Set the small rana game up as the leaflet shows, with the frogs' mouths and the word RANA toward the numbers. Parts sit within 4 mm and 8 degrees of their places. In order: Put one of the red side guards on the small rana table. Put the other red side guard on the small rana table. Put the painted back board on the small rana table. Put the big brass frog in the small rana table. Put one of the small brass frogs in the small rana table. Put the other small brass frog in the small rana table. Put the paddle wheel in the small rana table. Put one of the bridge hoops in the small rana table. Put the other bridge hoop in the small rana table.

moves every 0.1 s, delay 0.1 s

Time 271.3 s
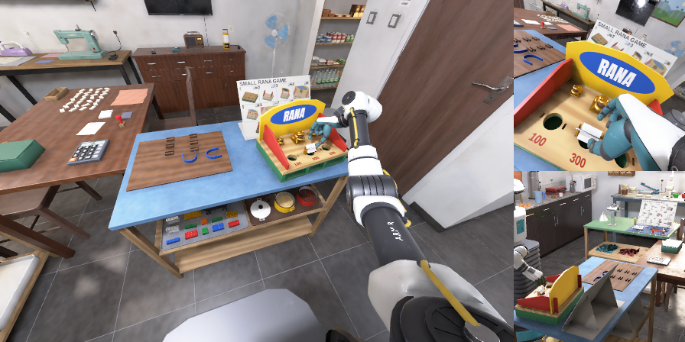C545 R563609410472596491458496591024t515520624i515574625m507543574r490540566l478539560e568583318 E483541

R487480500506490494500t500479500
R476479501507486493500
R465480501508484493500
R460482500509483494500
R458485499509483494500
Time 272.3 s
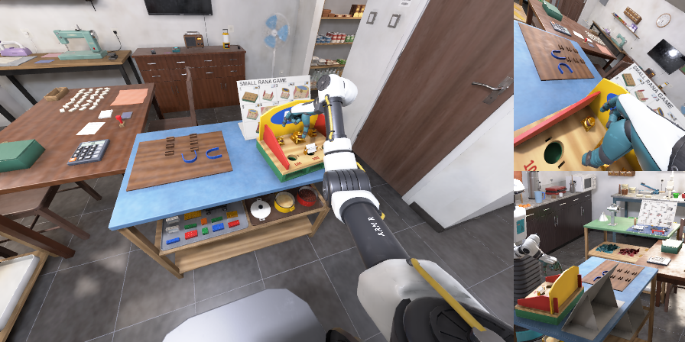C545 R535596411491599510420487558058t515497624i515597625m507543574r490540566l478539560e551584322 E483541

R466491492511485494500
R471491492510487495500
R479493493507491496500
R487495495505494498500
R493497497
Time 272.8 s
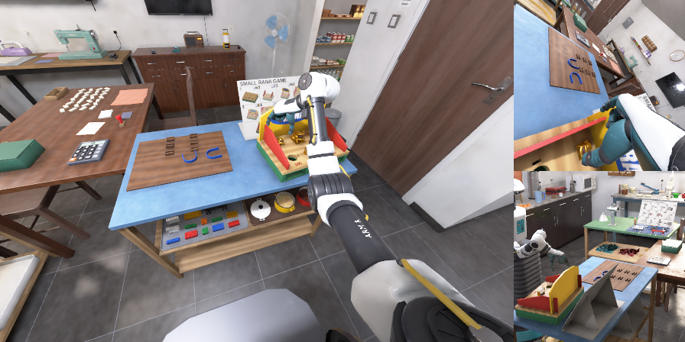C545 R521592409496597524408487538058t515497624i515597625m507543574r490540566l478539560e545587321 E483541

R497498498501498500500
hold
hold
B500501500
B503507500
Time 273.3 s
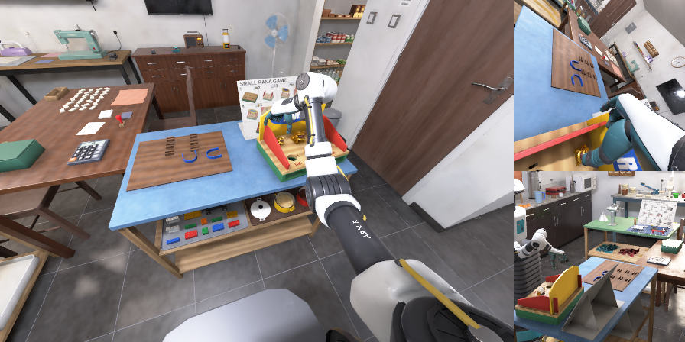C545 R520592408496597526407487536058t515497624i515597625m507543574r490540566l478539560e544587321 E483541

B508519500
B513533499
B517545499
B521553500
B522557500
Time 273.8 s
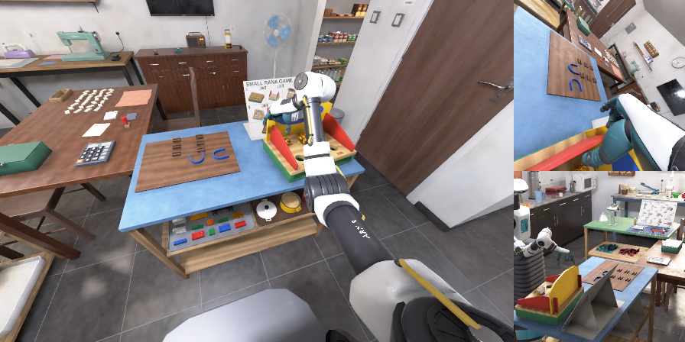C545 R519592408496597526408487536058t515497624i515597625m507543574r490540566l478539560e539587322 E483541

B522557500
B520552500
R504498498 B518545500
B513533500
B508520500
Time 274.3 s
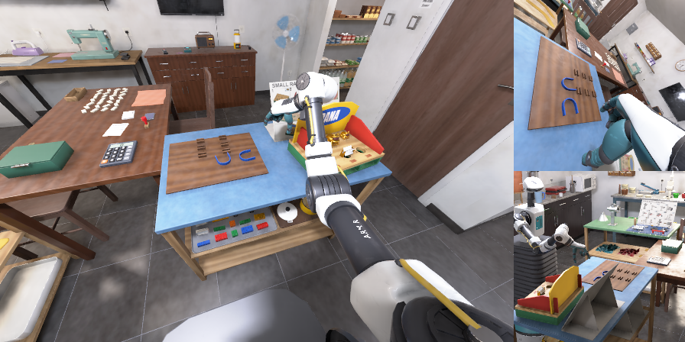C545 R521592408496597526407487536058t515497624i515597625m507543574r490540566l478539560e545587321 E483541

hold
hold
hold
hold
hold
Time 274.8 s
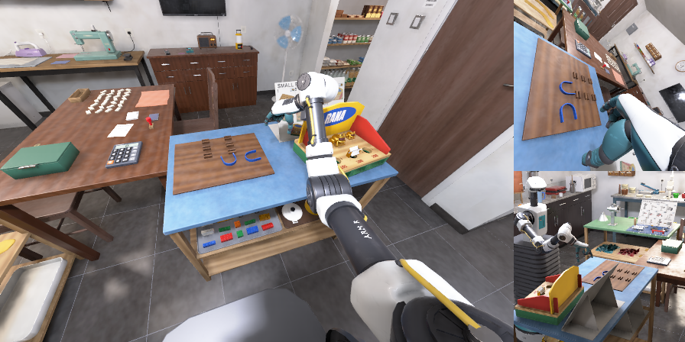C545 R521592408496597526408486536058t515497624i515597625m507543574r490540566l478539560e544587321 E483541

hold
hold
hold
hold
hold
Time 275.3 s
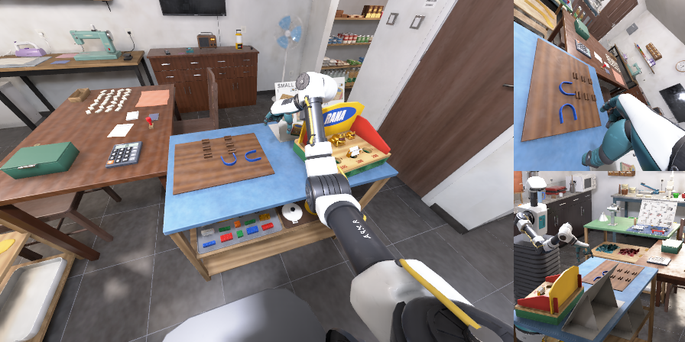C545 R520592408496597526408487536058t515497624i515597625m507543574r490540566l478539560e544587321 E483541

hold
R492503498502498499500
R483509497505494498500
R471518496509490497500
R462524495512487496500
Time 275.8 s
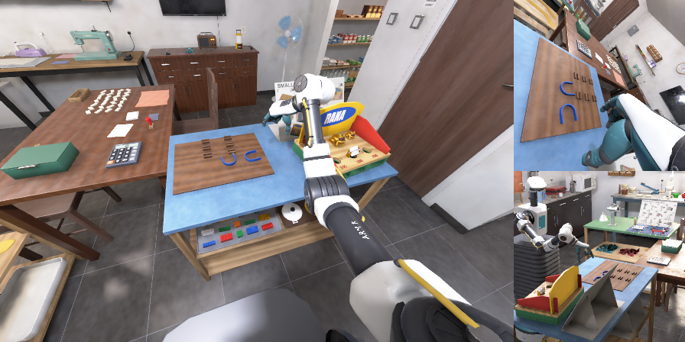C545 R517595408496596529406487531058t515497624i515597625m507543574r490540566l478539560e541590320 E483541

R458528494513486496500
R457528493514485496500
R458528493514485496500
R457529492514485496500
R457528491514485497500
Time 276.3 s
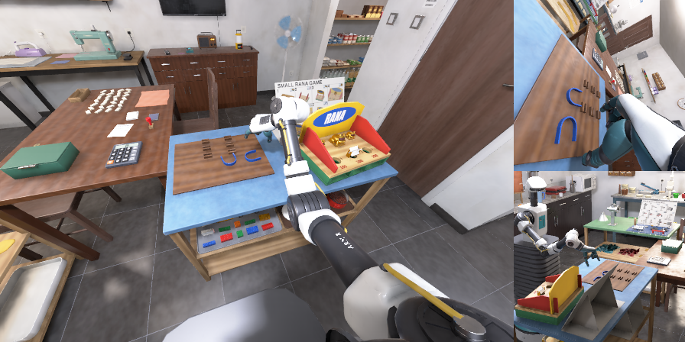C545 R497609407493587548401490505058t515497624i515597625m507543574r490540566l478539560e530600313 E483541

R456528490514485497500
R457527490514485497500
R459526490514486497500
R465523491512487497500
R472519493510489498500
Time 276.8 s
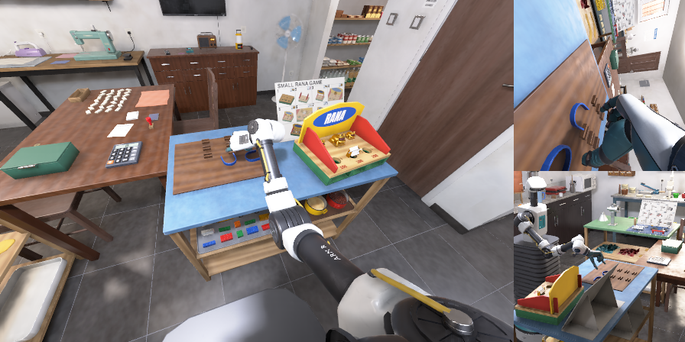C545 R477622403483575564402497479058t515497624i515597625m507543574r490540566l478539560e519607305 E483541

R483514497
R492511500
R497505501
hold
hold
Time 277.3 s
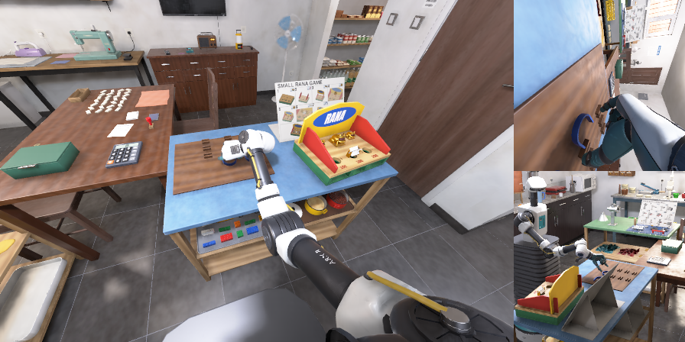C545 R470628403479571567404500471058t515497624i515597625m507543574r490540566l478539560e517607304 E483541

hold
R499505502501498499500
R498513504501496499500
R498518507
R497519507
R498515506
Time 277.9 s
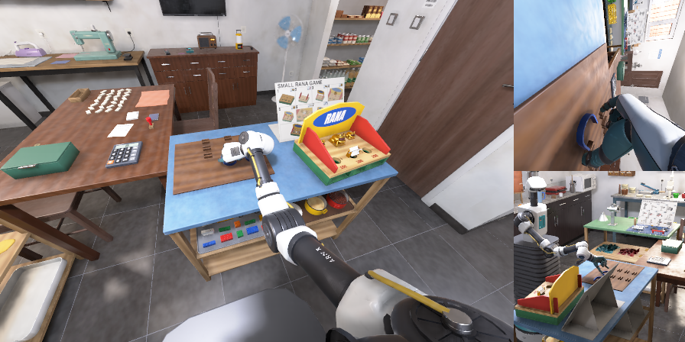C545 R470634405478571567405501468058t515497624i515597625m507543574r490540566l478539560e517604306 E483541

R498510503
R499504501
hold
hold
Ri500499500
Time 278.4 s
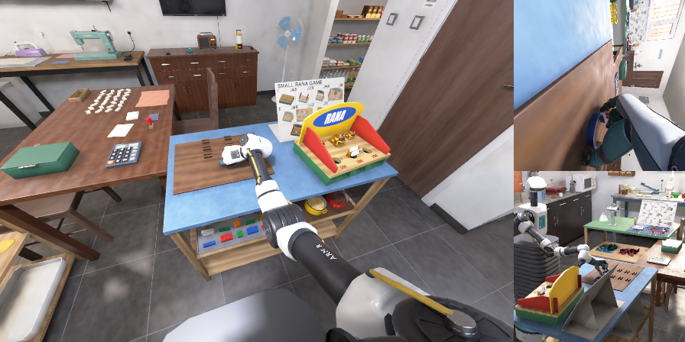C545 R469638407478571567405500468055t514499624i514595625m507543574r490540566l478539560e517603307 E483541

Rt500505500i500495500
hold
Ri501494500
Rt501505500i501494500
Rt501505500i501494500
Rt501505500i501493500
Rt501505500i501493500
Rt501505500i501493500
Rt501505500i500493500
Rt501505500i500497501
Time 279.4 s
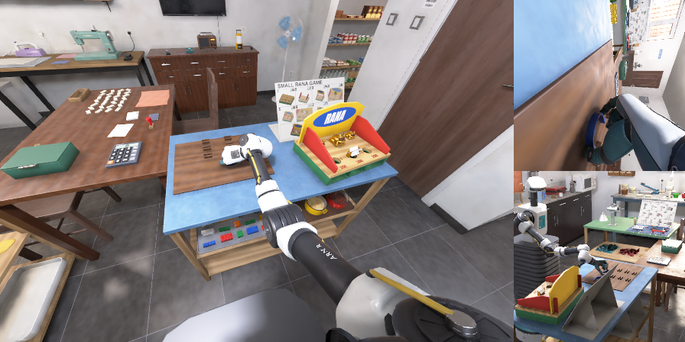C545 R469638407477570567405500468042t514507624i514585625m507543574r490540566l478539560e517603307 E483541

Ri501495501
Rt502510500i502490500m500500498r500501498l501500498
Rt502515500i502484499m500500497r500500497
Ri502483499m500500497l501500497
R500497498t502515499m500500497r500500497
R500493498m500500497r500500497l500500498
R499488499m500500497l500500498
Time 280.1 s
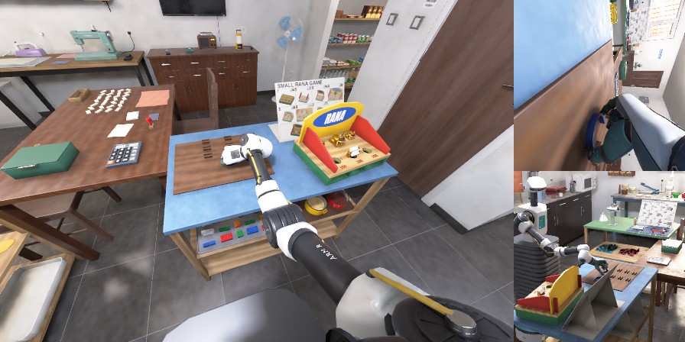C545 R469637407478571567405500468040t515508624i515584625m507543570r490540562l479539556e518604307 E483541

R499484499t500515499m500500497r500500497l500500498
R499486499
Rm500500497r500500497l500501498
R499496499
Rm500500497r499501498l500501498
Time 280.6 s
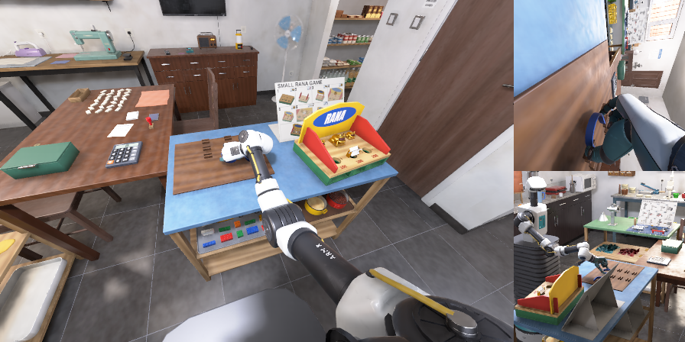C545 R469633407478571567405501468040t515508624i515584625m507544565r491540558l479540553e517603307 E483541

hold
R500497498
R500493498499502502500m500501499r500501499l500501499
R501488498498506504500
R504481499496510507500
R507477498495514509500r500502499
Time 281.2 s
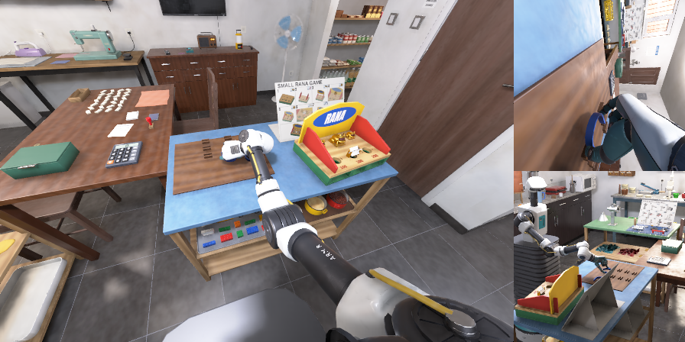C545 R470629407479571567403495474041t515508624i515584625m507544563r490541556l478542551e518604306 E483541

R512475498494516511500
R515476498494516512500
R519478498494516512500
R522479498494515512500
R526481497494516512500
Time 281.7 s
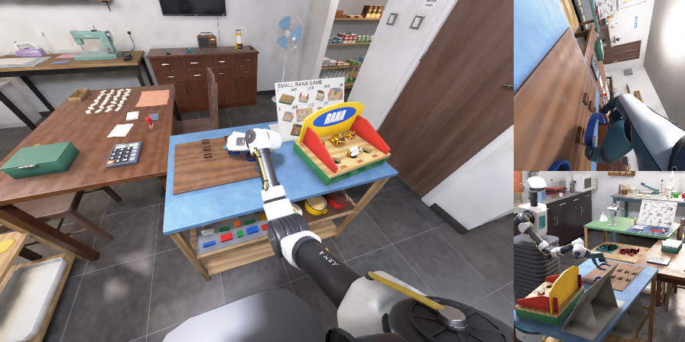C545 R478619406482575564403475502041t515508624i515584625m507544563r490543556l478542551e522610303 E483541

R529481497494516513500
R531483496493516513500
R533482497494515512500
R535482497494515512500
R535482497494515512500
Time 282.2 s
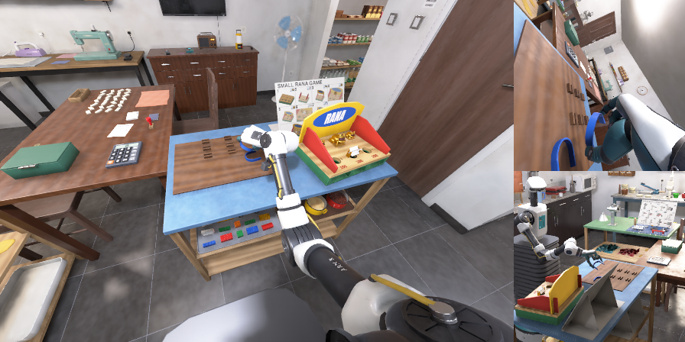C545 R493611405482577561415457530041t515508624i515584625m507544563r490543556l478542551e533615299 E483541

R536481497493515512500
R535480497493516512500
R535479497494516512500
R533479497494516512500
R533479497494516512500
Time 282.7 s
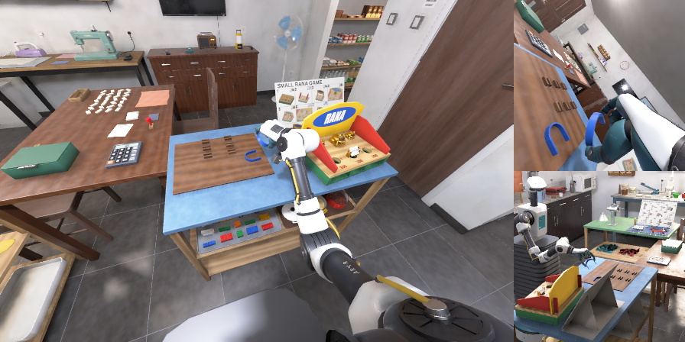C545 R511603404481580557436446555041t514508624i515584625m507544563r490543556l478542551e546617297 E483541

R532480497494516512500
R532481497494516512500
R531482497494516512500
R531484496494516512500
R530485495495516513500
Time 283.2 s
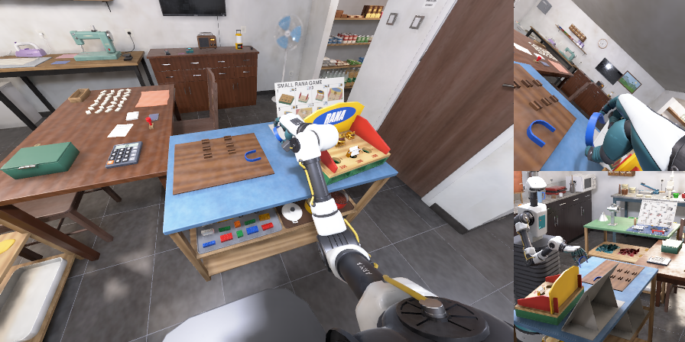C545 R526595403479582554465443574041t514508624i515584625m507544563r490543556l478542551e557616296 E483541

R529487494495516513500
R529487493495516513500
R530486493495516512500
R531486492495515512500
R532485492495515513500
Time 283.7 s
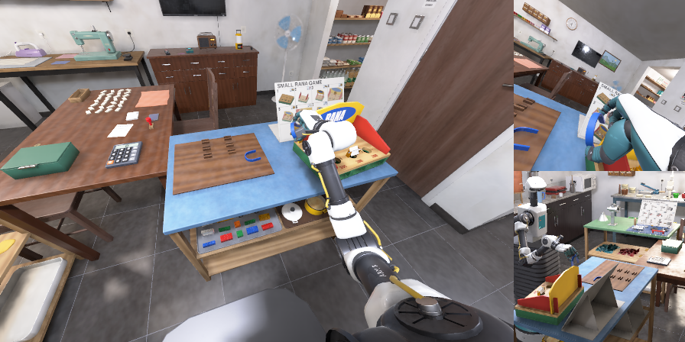C545 R541589400476581553498445584041t514508624i515584625m507544563r490543556l478542551e569613294 E483541

R534482491495516513500
R535479491494516512500
R537475491494516512500
R538473491494516512500
R538474491494517512500
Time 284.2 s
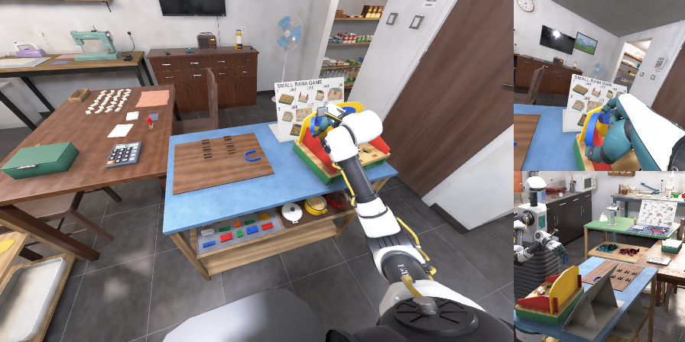C545 R558580397472581552531456584041t514508624i515584625m507544563r490543556l478542551e587603292 E483541

R536477491494517512500
R533482493494517512500
R530489494494516512500
R527497496495515512500
R525506498495516512500
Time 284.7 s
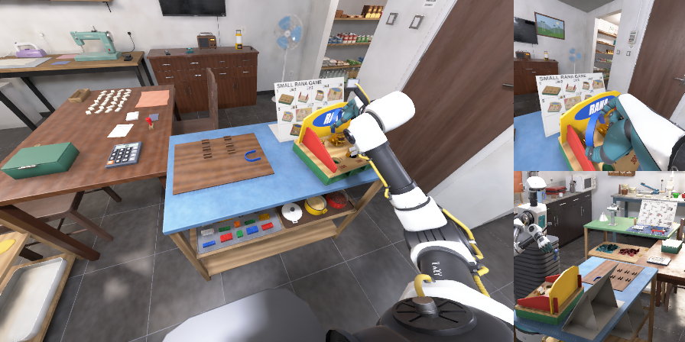C545 R574573394470580552560474575041t514508624i515584625m507544563r490543556l478542551e600589289 E483541

R522515500496516513500
R520525502496515514500
R518532503497515514500
R517541502498515514500
R515549501498515514500
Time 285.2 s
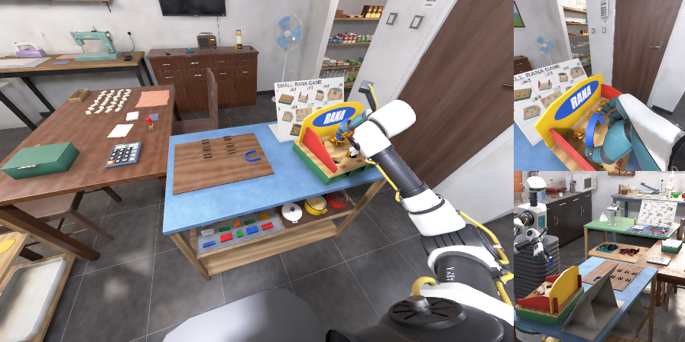C545 R584586395466575556581494558041t514508624i515584625m507544563r490543556l478542551e603589284 E483541

R513550499498513512500
R510548497499511510500
R507540496499508508500
R505531496499506506500
R502520497
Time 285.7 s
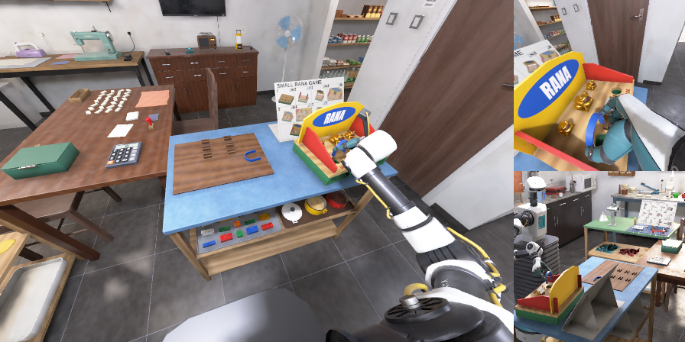C545 R589608395463571560590510543041t514508624i515584625m507544563r490543556l478542551e602596279 E483541

R500513498
R499506499
R499502499
hold
hold
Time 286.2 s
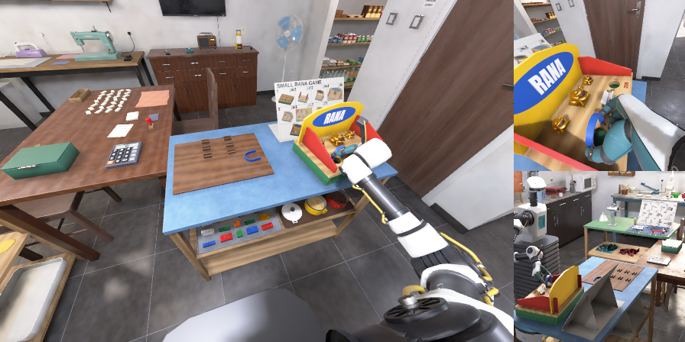C545 R589613395463571560590511542041t514508624i515584625m507544563r490543556l478542551e600598278 E483541

R498500499
R498503499500501500500
R498505499
R499504499
R499504499
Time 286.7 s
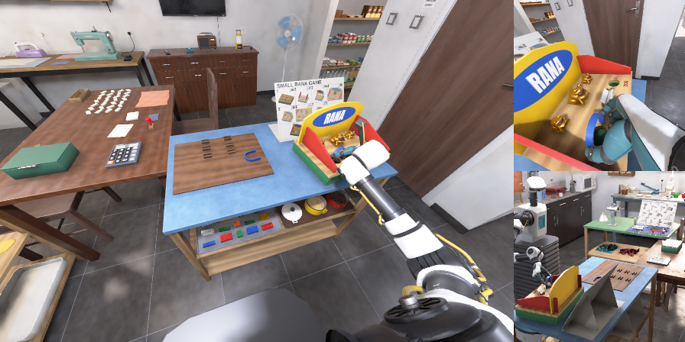C545 R589614395464571561590511542041t514508624i515584625m507544563r490543556l478542551e599600278 E483541

R500505499
hold
hold
hold
R499501500
R499498499
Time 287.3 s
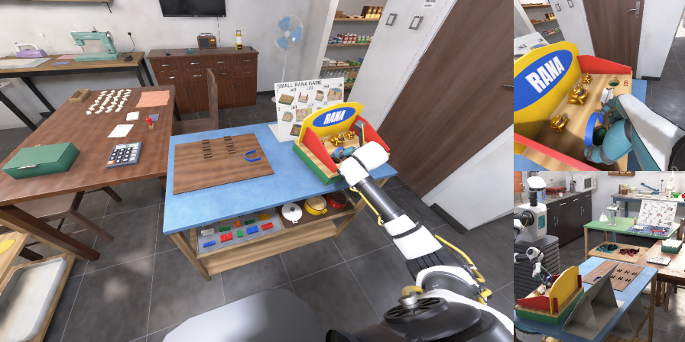C545 R589615395464570561590510542041t516508624i516583625m507544563r490543556l478542551e599600278 E483541

R499495500t498516499m500501500
R499494499
R499494499
hold
R499496499
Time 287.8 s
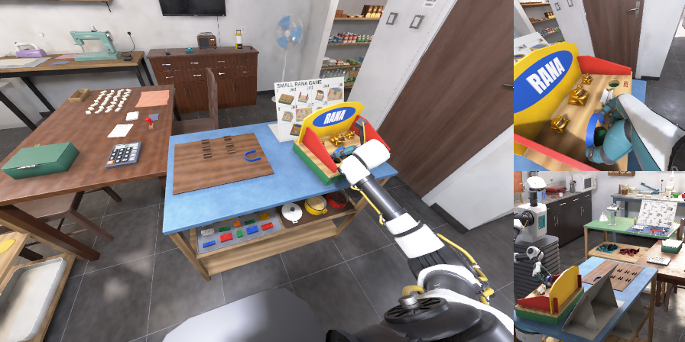C545 R589614395464571561590511542041t513508624i515584625m507545563r490543556l478542551e599599278 E483541

R499497499t502516499
hold
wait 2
R499498499500501500500
R499499499500502500500
R499500499
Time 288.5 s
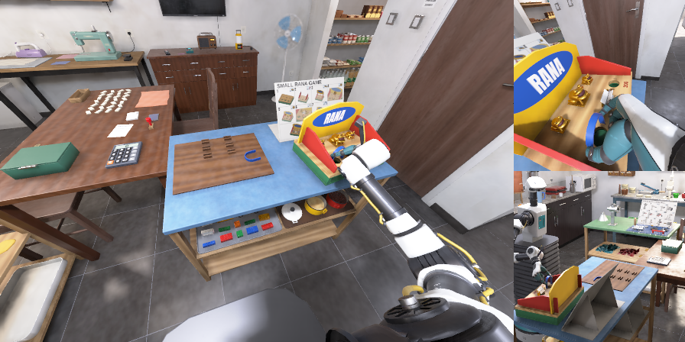C545 R589613395464571561591511541041t513508624i515584625m507545563r490543556l478542551e599600278 E483541

R500502499
R500503499
R499503498t503516499
R499501498
hold
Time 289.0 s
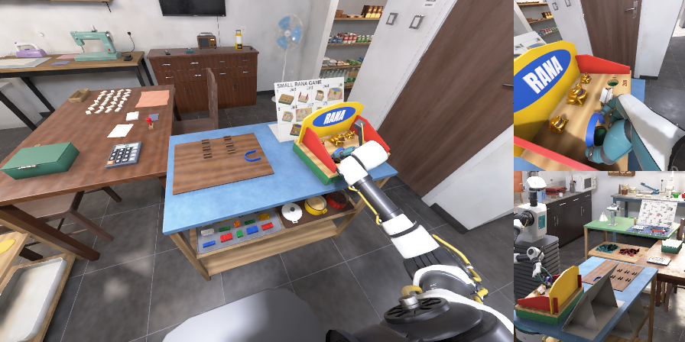C545 R589615395465571561591511540041t514508624i515584625m507545563r490543556l478542551e598601278 E483541

hold
hold
R498501499
R499504499
R499506499
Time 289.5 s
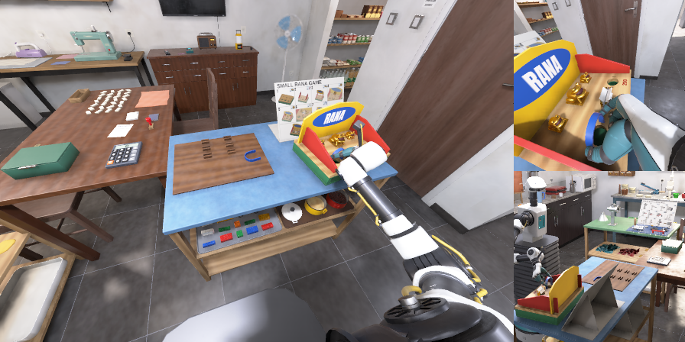C545 R589617395465571561591511540041t515509624i515584625m507545563r490543556l478542551e597602278 E483541

R499505499
R499503499
Rt501512500i501488499
Rt500504500i500496500
Rt500499500i500501500
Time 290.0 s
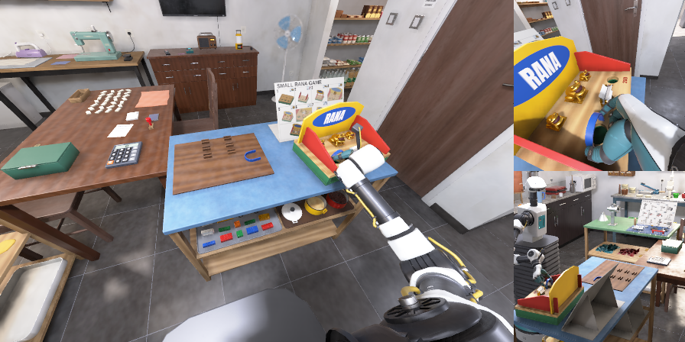C545 R589618395465571561591510540042t515508624i515584625m507545563r490543556l478542551e597603277 E483541

Rt500497500i500503500
Rt500495500i500505500
Rt500494500i500506500m500499505r500498504l501498502
Rt500497500i500504500m500498507r500499504l501498503
Rm500498507r500498507l500498506
R499497499m500500506r500500504
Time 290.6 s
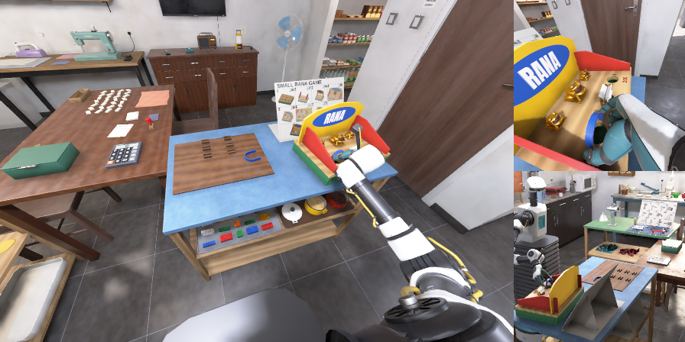C545 R589619395465571561591511540050t515502624i515591625m507544568r490542559l479540554e597603277 E483541

R500493497m499500504r500500504
R501488495m499500503r500500502l501500502
R503481493r500500502l501500502
R504477492m500500501
R504479492r500499501
